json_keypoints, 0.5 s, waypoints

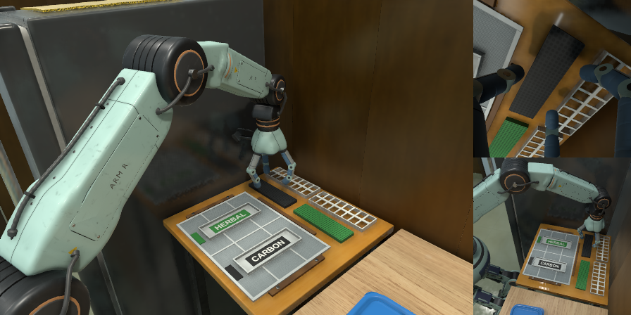R 584 104 843, 1 0 -100, 99 -17 1, 71, tips 0 -44 146, 37 22 146, -37 22 146. Base. Camera -51 -412 1332, 62 63 -46, 68 -73 -7
{"arm": {"points": [582.6, 104.7, 963.3, 538.9, 111.9, 842.9, 628.3, 96.8, 843.7], "thumb": [0.0, -43.6, 146.4], "index": [37.4, 21.6, 146.5], "middle": [-37.4, 21.5, 146.5]}, "base": [0.0, 0.0, 0.000]}

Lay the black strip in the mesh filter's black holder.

{"arm": {"points": [583.9, 104.3, 928.3, 539.5, 111.6, 808.0, 629.8, 96.3, 808.6], "thumb": [0.0, -43.8, 146.5], "index": [37.9, 22.2, 146.5], "middle": [-37.9, 22.2, 146.6]}, "base": [-0.2, 0.0, 0.000]}
